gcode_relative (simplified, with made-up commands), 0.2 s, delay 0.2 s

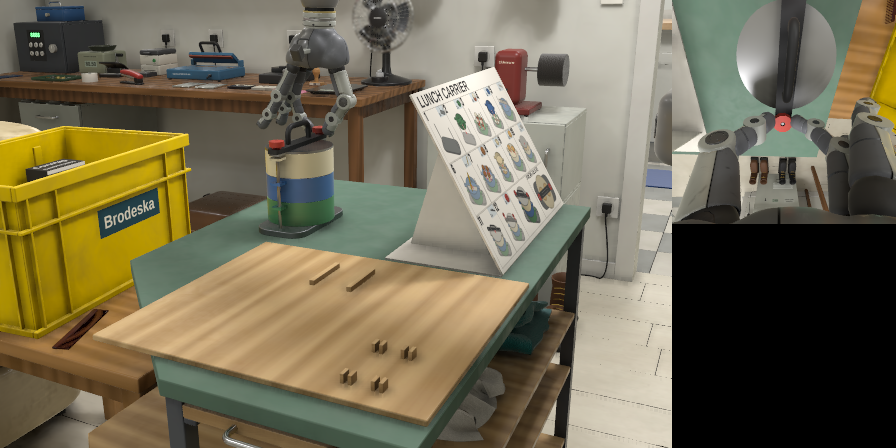R 787 -151 176, 5 1 -100, 100 6 5, 19, tips 0 -23 175, 30 102 174, 0 19 177, -30 96 176. Base. Camera 59 1044 415, 48 -83 -30, -87 -50 -2

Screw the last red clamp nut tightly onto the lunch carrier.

G91 G1 X0.4 Y-0.4 Z-0.1 A0.1 B0.0 C-3.8 S3.7
